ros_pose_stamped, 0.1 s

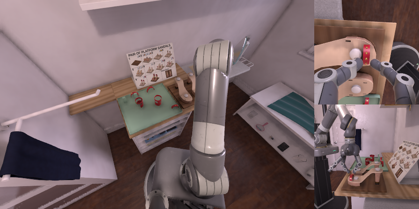R 666 -100 106, 0 0 -100, -83 -56 0, 14, tips 0 -20 176, 30 124 157, 0 18 178, -30 125 157. Camera 11 168 756, 56 9 -82, 15 -99 0
pose: {position: {x: 0.6662, y: -0.0998, z: 0.1058}, orientation: {x: -0.884, y: 0.467, z: 0.001, w: 0.001}}
gripper: {position: 0.0141}
thumb: {thumb_x: 0.0000, thumb_y: -0.0198, thumb_z: 0.1756}
index: {index_x: 0.0303, index_y: 0.1242, index_z: 0.1573}
middle: {middle_x: 0.0000, middle_y: 0.0176, middle_z: 0.1780}
ring: {ring_x: -0.0303, ring_y: 0.1245, ring_z: 0.1567}

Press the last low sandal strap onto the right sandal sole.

pose: {position: {x: 0.6578, y: -0.0880, z: 0.1051}, orientation: {x: -0.881, y: 0.473, z: 0.001, w: 0.001}}
gripper: {position: 0.0251}
thumb: {thumb_x: 0.0000, thumb_y: -0.0258, thumb_z: 0.1756}
index: {index_x: 0.0303, index_y: 0.1244, index_z: 0.1571}
middle: {middle_x: 0.0000, middle_y: 0.0236, middle_z: 0.1780}
ring: {ring_x: -0.0303, ring_y: 0.1239, ring_z: 0.1573}
